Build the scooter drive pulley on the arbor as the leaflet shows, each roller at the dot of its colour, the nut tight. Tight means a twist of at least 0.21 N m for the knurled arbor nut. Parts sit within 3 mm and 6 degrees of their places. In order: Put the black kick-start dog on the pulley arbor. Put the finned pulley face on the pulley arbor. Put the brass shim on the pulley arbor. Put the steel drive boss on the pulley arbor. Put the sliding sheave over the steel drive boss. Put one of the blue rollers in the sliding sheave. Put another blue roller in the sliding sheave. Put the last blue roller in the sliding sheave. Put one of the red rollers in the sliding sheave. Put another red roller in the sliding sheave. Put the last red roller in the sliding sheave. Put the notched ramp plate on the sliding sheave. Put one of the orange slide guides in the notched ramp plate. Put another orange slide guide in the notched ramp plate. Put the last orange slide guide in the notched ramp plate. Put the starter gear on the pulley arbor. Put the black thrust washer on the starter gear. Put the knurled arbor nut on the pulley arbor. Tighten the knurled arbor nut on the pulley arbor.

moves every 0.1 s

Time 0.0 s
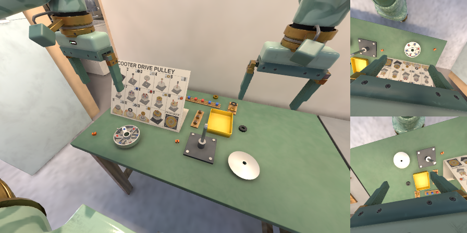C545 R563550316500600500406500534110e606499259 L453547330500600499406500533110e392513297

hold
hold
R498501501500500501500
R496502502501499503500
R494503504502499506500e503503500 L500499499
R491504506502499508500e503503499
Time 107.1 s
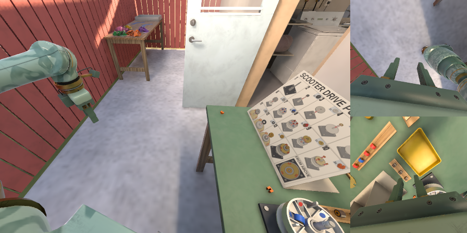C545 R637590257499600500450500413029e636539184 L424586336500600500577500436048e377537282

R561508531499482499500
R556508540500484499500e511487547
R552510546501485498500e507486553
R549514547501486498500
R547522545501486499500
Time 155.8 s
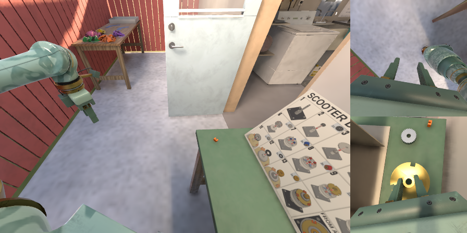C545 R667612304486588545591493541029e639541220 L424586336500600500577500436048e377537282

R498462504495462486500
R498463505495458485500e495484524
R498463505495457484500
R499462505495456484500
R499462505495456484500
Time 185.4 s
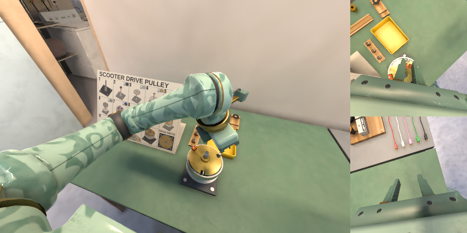C545 R639586258539591485464500407046e639535198 L540584305540591512529500404017e461575315

L502526498500508499500
L500521498
L500512499501500500500
hold
hold
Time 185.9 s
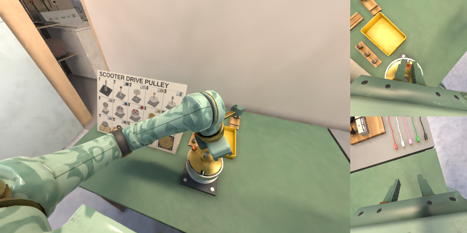C545 R639586258539591485464500407046e639535198 L541593304541591509522500402017e460585309

hold
L499500500
hold
L500501500
L500503500
L499503500
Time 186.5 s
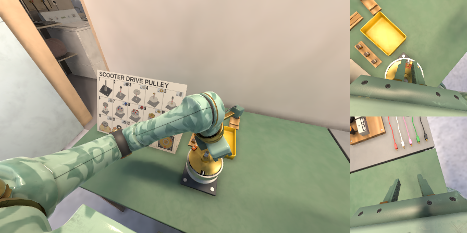C545 R639586258539591485464500407046e639535198 L541594305541591509522500402017e460586309

L499502500
hold
hold
hold
L503498500
L505497500e507500498
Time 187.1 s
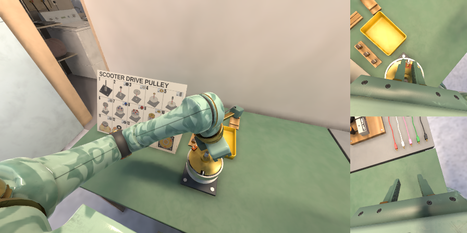C545 R639586258539591485464500407046e639535198 L541594305541591509522500402017e460586308

L505498501
L504500501
hold
L501501500
L500502500
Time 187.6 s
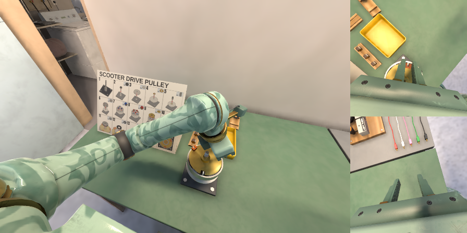C545 R639586258539591485464500407046e639535198 L543594305541591509522500402017e463587307

L500503499
L500503499
L500503499
hold
hold
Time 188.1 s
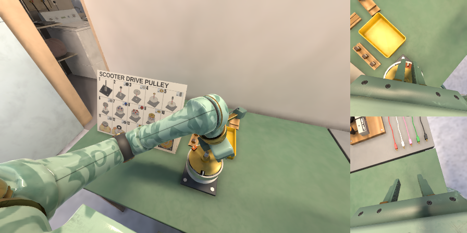C545 R639586258539591485464500407046e639535198 L543595305541591509522500402017e462588306

hold
L499501499
hold
L500502500
L500503500
L500503500
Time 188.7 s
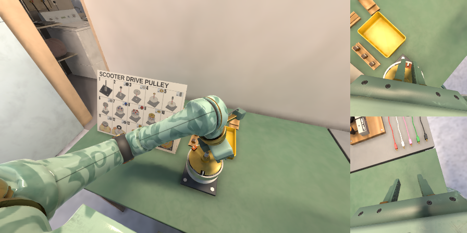C545 R639586258539591485464500407046e639535198 L543597305541591509522500402017e462589306

L500502500
hold
hold
L499500499500500500510
L499500499500500500509
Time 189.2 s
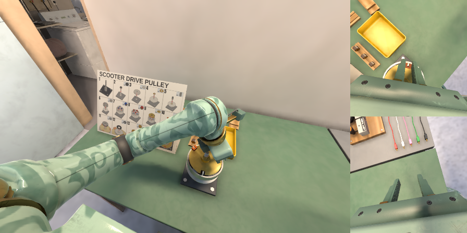C545 R639586258539591485464500407046e639535198 L543597305541591509522500402026e462589305

hold
hold
L500498500
L500492500
L500484500
L500472500
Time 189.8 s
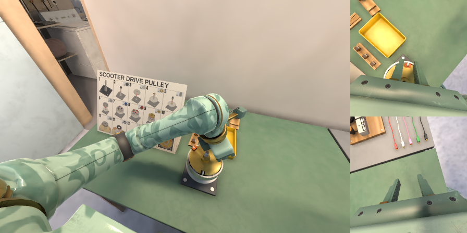C545 R639586258539591485464500407046e639535198 L543594305541591509522500402026e462586308

L500463499e508468522
L500468499
L500479500
L500490500
L500496500
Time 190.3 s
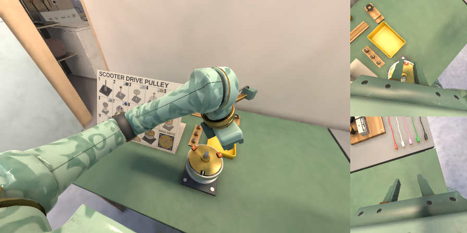C545 R639586258539591485464500407046e639535198 L543580305541591510522500402026e465573316

hold
hold
hold
L499500499 B499501498
B496504495
B494507491
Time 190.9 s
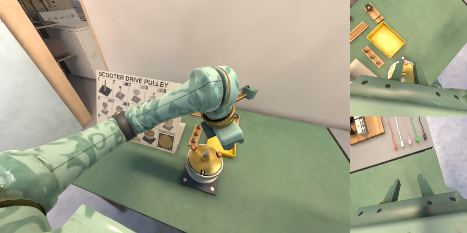C545 R639586258539591485464500407046e639535198 L543580305541591509522500402026e464573315

B492509488
B489512485
B486515482
R499499499 B484517479
B482519475
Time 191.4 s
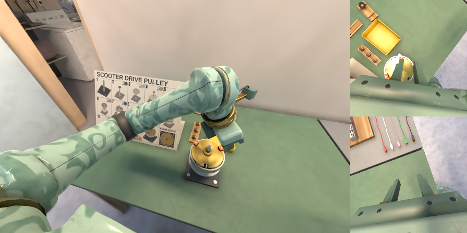C545 R639586258539591485464500407046e639535198 L543580305541591509522500402026e465573316

B480522472
B478525469
B476527466
B474529463
B472532461
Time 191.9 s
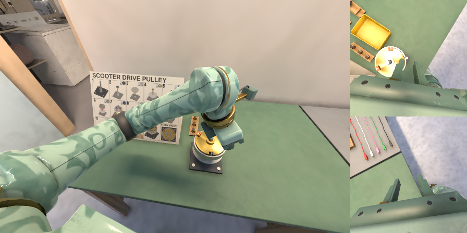C545 R639586258539591485464500407046e639535198 L543580305541591509522500402026e465573316

B470534458
B468536455
B467538454
B465540451
B465540450
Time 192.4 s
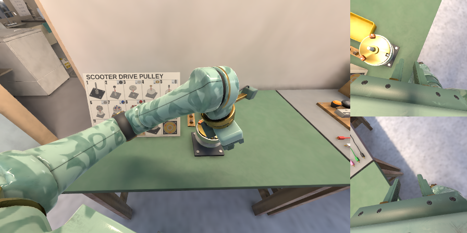C545 R639586258539591485464500407046e639535198 L543580305541591509522500402026e465573316

B463542448
B462543447
B461545445
B461547443
B460547442
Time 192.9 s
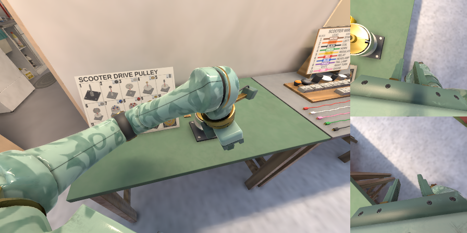C545 R639586258539591485464500407046e639536198 L543580305541591509522500402026e465573316

B459547442
B459548442
B459548442
B458549440
B460547442
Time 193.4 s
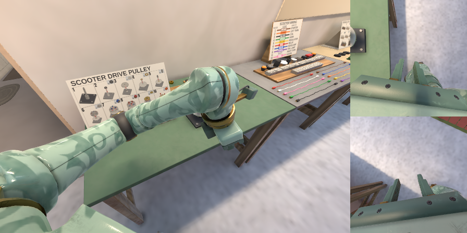C545 R639586258539591485464500407046e639535198 L543580305541591509522500402026e465573316

B460547442
B460547442
B459547442
B461545445
B462545446
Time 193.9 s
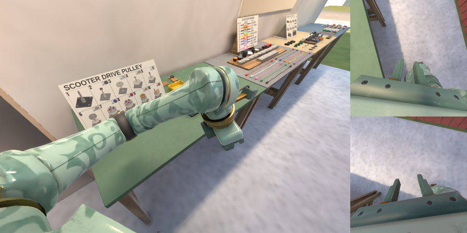C545 R639586258539591485464500407046e639536198 L543580305541591510522500402026e465573316

B462544446
B463543447
B464541449
B465540451
B467538454
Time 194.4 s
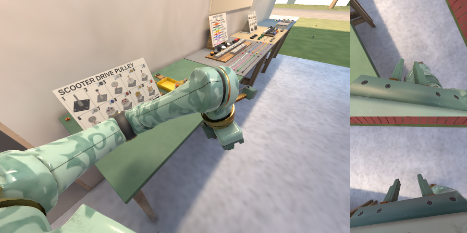C545 R639586258539591485464500407046e639536198 L543580305541591510522500402026e465573316

L500500501 B468536455
B470534457
B472532460
B473530463
B475528466
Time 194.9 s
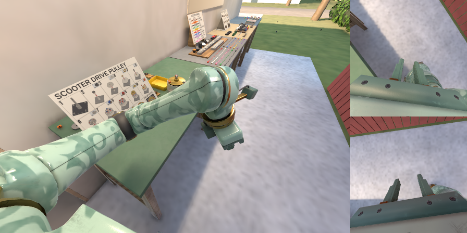C545 R639586258539591485464500407046e639535198 L543580305541591509522500402026e465573316

B477526468
B479523471
B482520474
B484518478
B486515481
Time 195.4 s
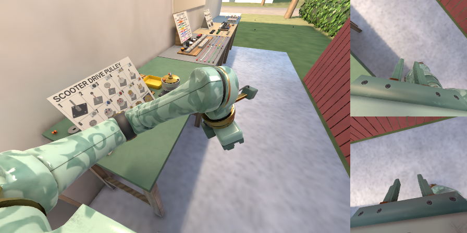C545 R639586258539591485464500407046e639535198 L543580305541591509522500402026e465573316

B488512484
B491510488
B493507491
B496504494
hold
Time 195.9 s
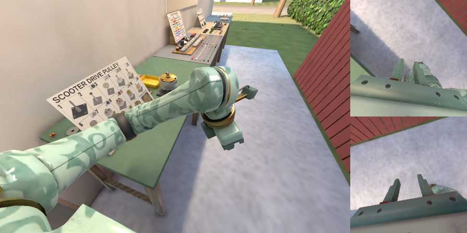C545 R639586258540591485464500407046e639535198 L543580305541591509522500402026e465573316

hold
hold
L493499502499494500507
L483498505497486501500
L470497509494475501500
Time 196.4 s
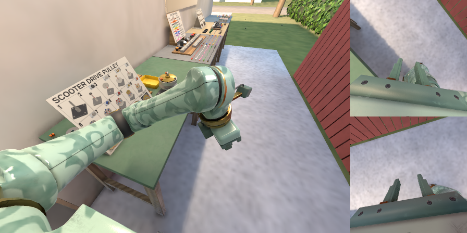C545 R639586258539591485464500407046e639535198 L540580306540591512532498405033e461571318

L460495513491464501500
L453495514489458502500e458465516
L450495514489456502500e456463511
L449495514489456503500e454462507
L448495514489456503500e455463502
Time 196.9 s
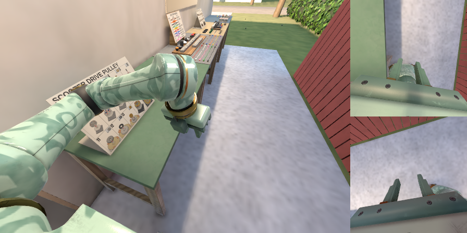C545 R639586258539591485464500407046e639535198 L515578313525595519588487455033e438553324

L448495514489455503500e454466497
L450495513489456503500e456470492
L449494513489455502500e455473487
L449495511489456502500e455477483
L448496509490455502500e455480479
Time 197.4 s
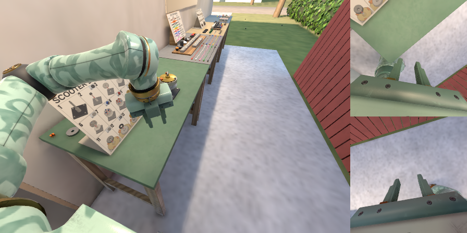C545 R639586258539591485464500407046e639536198 L487575320507599512592489539033e413538319

L447496507491455502500e456485475
L446496503492455501500e456491470
L444497501494454501500
L443499498495454501500
L443499496496454501500
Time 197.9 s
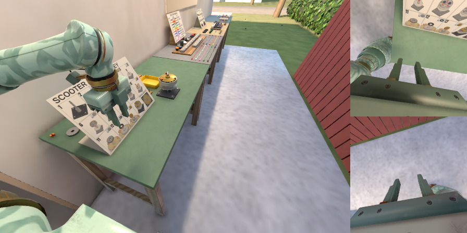C545 R639586258539591485464500407046e639536198 L458574321500600501530499596033e390533300

L442500493498454501500
L441501491499454501500
L439501490498454501500
L440501491498455501500
L440501491499454502500
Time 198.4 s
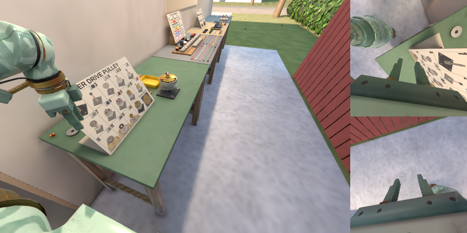C545 R639586258539591485464500407046e639536198 L426574317500600497446502584033e373537272

L441501490499454502500e489506453
L441501490499455502500e492506455
L439502491499454501500e496501459
L439505495499454501500e498498466
L441511501500455502500e500499479
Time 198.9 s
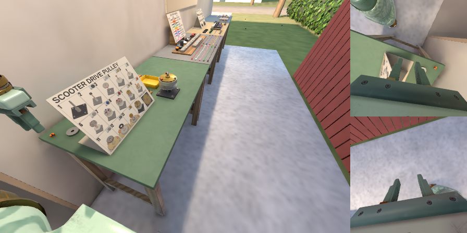C545 R639586258539591485464500407046e639535198 L394575312502600496401502513033e369538248

L444520510500455502500e500503491
L446528518500457502500e500506504
L453536528501462502500e500507517
L461542535501468502500e501507527
L468545539502473502500
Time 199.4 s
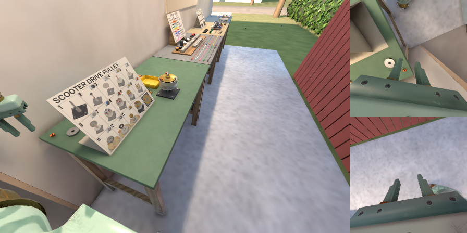C545 R639586258539591485464500407046e639536198 L367593323503600496419500441033e370541253

L472546541502477502500
L475545542502479502500
L477543539502481502500
L483531529502486502500
L488519519502491503500
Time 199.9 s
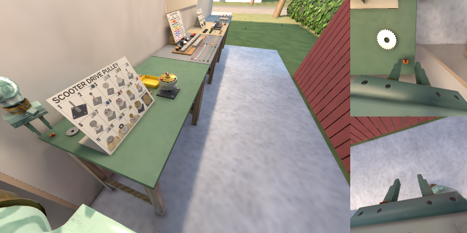C545 R639586258539591485464500407046e639535198 L355615343502600498446499416033e375540277

L494509509502496502500
hold
L499500501
hold
hold
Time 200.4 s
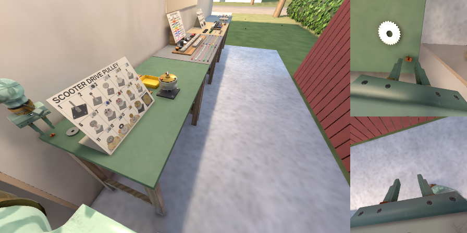C545 R639586258539591485464500407046e639535198 L353618345500600500449500414033e377540281

hold
L499506500500499500500
L498513500
L498517500
L498518500
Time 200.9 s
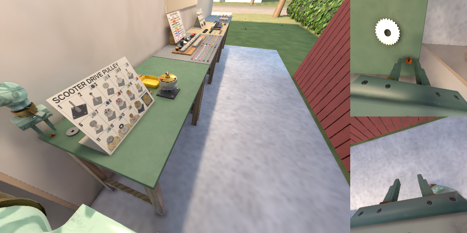C545 R639586258539591485464500407046e639535198 L352623345500600500450500413033e378541283

L499513500
L500506500
L500502500
hold
hold
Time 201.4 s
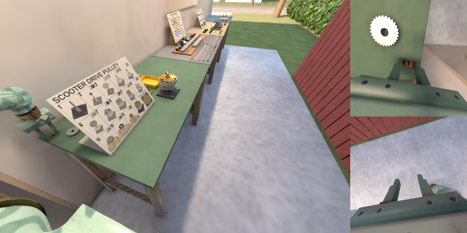C545 R639586258539591485464500407046e639535198 L352627346500600500450500413033e379542286

L500499499500499500467
hold
L500500500
hold
hold
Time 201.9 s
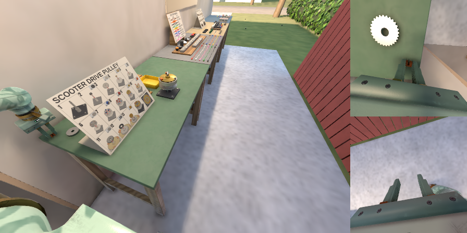C545 R639586258539591485464500407046e639535198 L352627346500600500451500413017e379542286

hold
L500491500
L502479501
L511465506500501500500
L520454513
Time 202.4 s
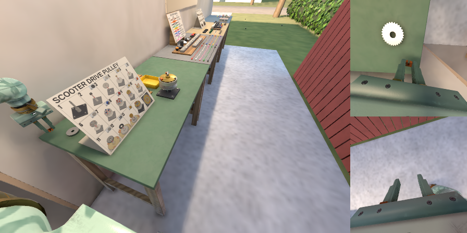C545 R639586258540591485464500407046e639536198 L355615348500600500450500413017e377540282

L526447518500501500500
L530446520500502500500
L533445519499502500500
L534445518499503500500
L536446516499504500500
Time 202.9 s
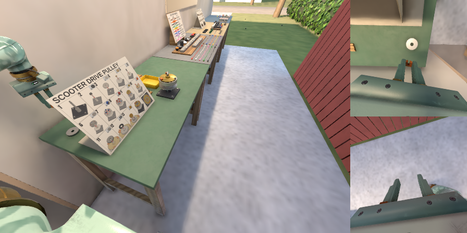C545 R639586258540591485464500407046e639535198 L372586358500600500446500416017e379536285

Re501500500 L538447514500504500500e511484518
L540448511500504500500e513482517
L542448508499505500500e515481518
L545452505499506500500e516479518
L550455504500507500500
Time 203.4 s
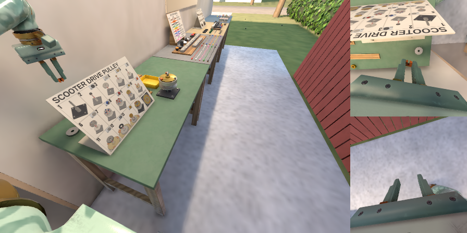C545 R639586258540591485464500407046e639536198 L395558363499600501439500421017e385527294

L556465501500506499500
L562478498499505499500
L565494496499504500500
L565506495499503499500
L564516493
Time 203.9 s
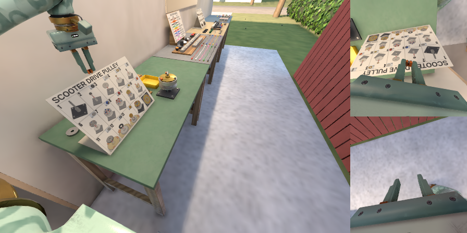C545 R639586258539591485464500407046e639536198 L428553362499600500433499426017e393519301

L562523493500501499500
L562527492
L562527492
L562528492
L561528492
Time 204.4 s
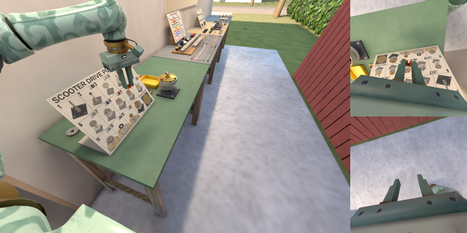C545 R639586258540591485464500407046e639536198 L461567359499600500433499426017e405519311

L558527492
L554525493
L541519494
L526512496
L512505498
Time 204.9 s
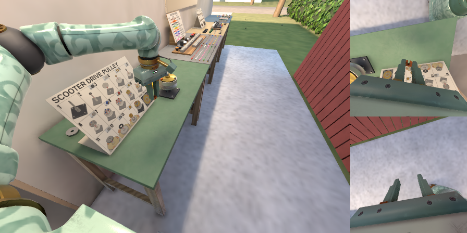C545 R639586258539591485464500407046e639536198 L483577356499600500432500426017e420520319

L504502499
hold
hold
hold
B502498501
B505495503
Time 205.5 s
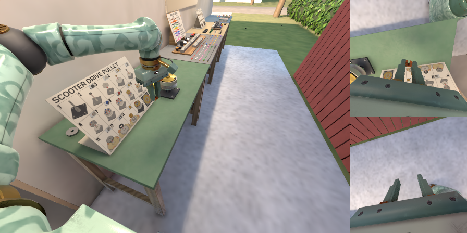C545 R639585258540591485464500407046e640536198 L483577357500600500433500426017e421521320

B508492506
B512489508
B516485510
B519482512
B521481514
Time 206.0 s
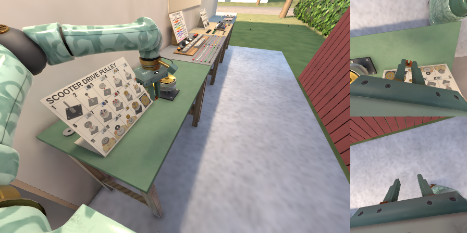C545 R639586258540591485464500407046e639536198 L483577357500600500433500426017e421521320

B523478516
B525476517
B526475517
B527475518
B528474519
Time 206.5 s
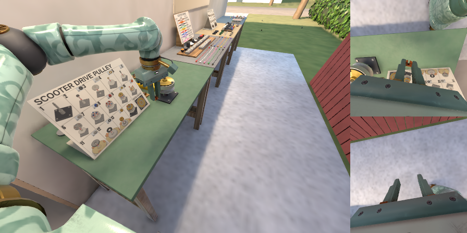C545 R639586258539591485464500407046e639536198 L483577357500600500433500426017e421521320

B528474518
B527475517
B525477516
B523478515
B521480514
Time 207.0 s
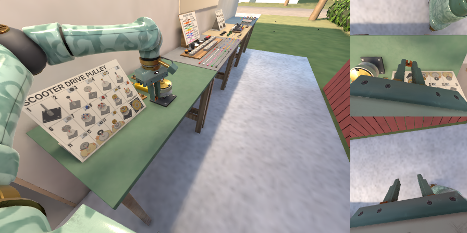C545 R639586258539591485464500407046e639536198 L483577356500600500433500426017e421521320

B518483512
B516485510
B513488508
B508492506
B505495504
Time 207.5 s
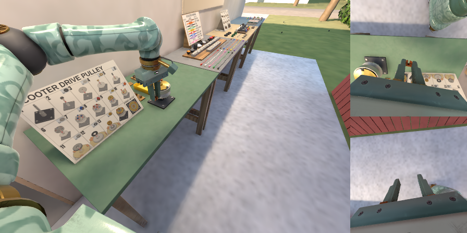C545 R639586258539591485464500407046e639536197 L483577356500600500433500426017e421521319

hold
B502499501
B505499503
B509498506
B513496508
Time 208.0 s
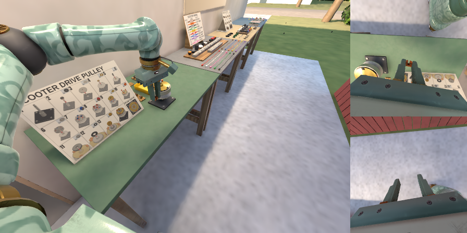C545 R639586258540591485464500407046e639536198 L483577357500600500433500426017e421521320

L500500500 B516495510
B518495512
B521494514
B523493515
B525492516
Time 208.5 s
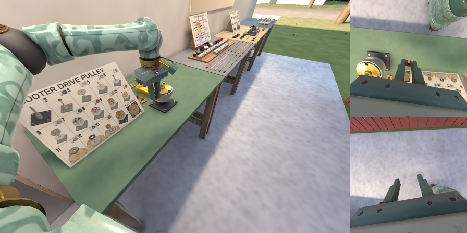C545 R639585258540591485464500407046e639536198 L483577356500600500433500426017e421521320

B525492517
B527492517
B527492517
B527492518
B527492517
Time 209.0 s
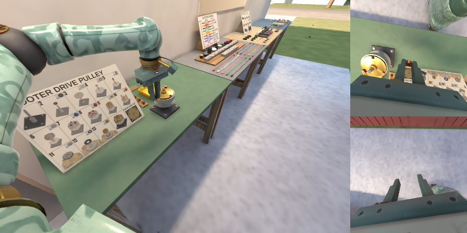C545 R639586258539591485464500407046e639536198 L483577356500600500433500426017e421521320

B526492517
B524493516
B522494514
B520494513
B517494511
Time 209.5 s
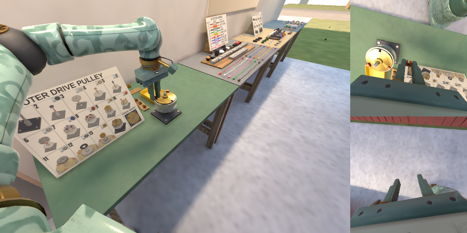C545 R639586258539591485464500407046e639536198 L483577356500600500433500426017e421521320

B515495509
B512497508
B508498506
B504499503
hold
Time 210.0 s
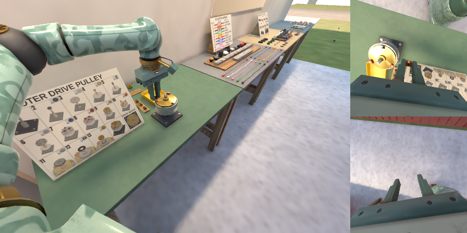C545 R639586258539591485464500407046e639536197 L483577356500600500433500426017e421521319

hold
hold
hold
L507501507
L516503516
